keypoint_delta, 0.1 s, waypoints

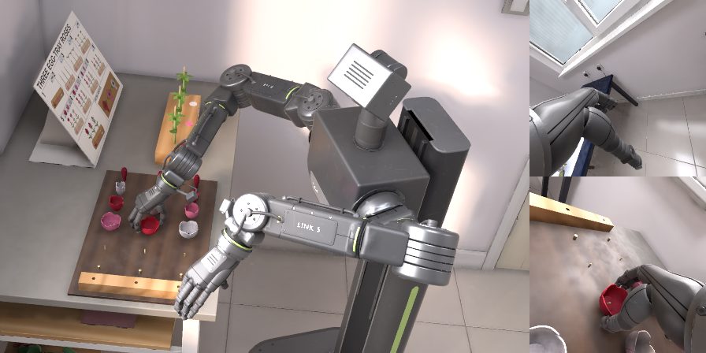R -167 1372 1374, 0 100 -1, -91 0 -42, 50, tips 13 8 105, 20 70 105, 5 71 105, -8 34 56, -18 33 50. L -11 1049 877, 0 100 0, 80 0 60, 81, tips 13 10 103, 18 -89 104, 3 -90 105, -11 -90 102, -24 -88 86. Base. Camera 1402, 6 65 76, 100 -10 0

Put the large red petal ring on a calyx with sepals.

R500500500494500498505500503t500503500i500496500m500496500r499500500l500500501 L500500500500500501500500501 B500500500
